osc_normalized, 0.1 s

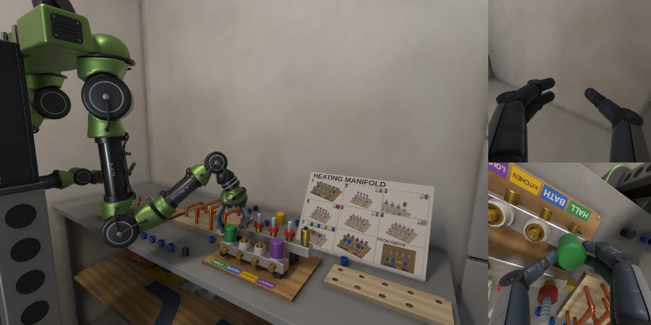R 349 -439 112, -4 8 -100, -52 85 9, 33, tips 0 -24 144, 12 26 146, -12 25 146. L 395 220 285, 88 0 47, 47 0 -88, 44, tips 0 31 145, 12 -30 147, -12 -30 147. Base. Camera -307 -941 481, 81 56 -17, 57 -82 0

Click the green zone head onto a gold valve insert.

[-0.001, 0.001, -0.008, 0.000, 0.000, 0.000, 0.52, 0.000, -0.057, 0.019, 0.000, 0.044, 0.013, 0.000, 0.048, 0.013, 0.000, 0.000, 0.000, 0.000, 0.000, 0.000, 0.29, 0.000, 0.000, 0.000, 0.000, 0.000, 0.000, 0.000, 0.000, 0.000, 0.000, 0.000, 0.000]
